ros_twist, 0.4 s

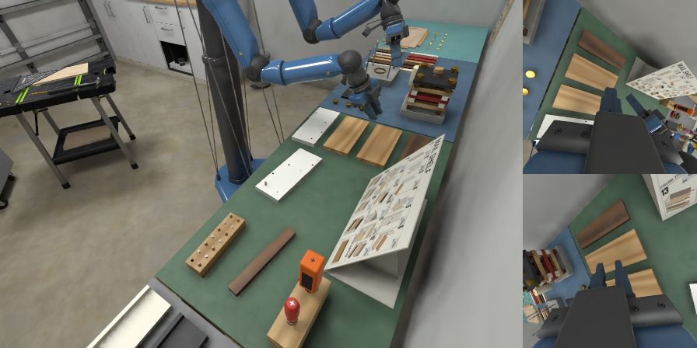R 637 -49 1005, 44 30 -84, -23 -87 -43, 20. L 634 122 1120, 43 -31 -85, 23 -87 43, 0. Base. Camera 813 -951 1557, -44 56 -70, 82 57 -7

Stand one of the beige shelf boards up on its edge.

right_twist: {linear: {x: -0.002, y: 0.000, z: -0.103}, angular: {x: 0.00, y: 0.00, z: 0.00}}
right_gripper: {position: 0.020}
left_twist: {linear: {x: -0.002, y: 0.001, z: -0.103}, angular: {x: 0.00, y: 0.00, z: 0.00}}
left_gripper: {position: 0.000}
cmd_vel: {linear: {x: 0.001, y: 0.001}, angular: {z: 0.001}}
